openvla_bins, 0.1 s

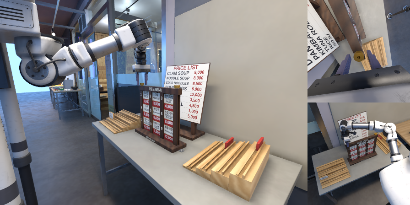R -79 -131 979, 2 98 19, -87 11 -48, 48. Base. Camera 391, -1 -98 -18

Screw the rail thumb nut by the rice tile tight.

128 126 128 128 128 128 112 128 128 128
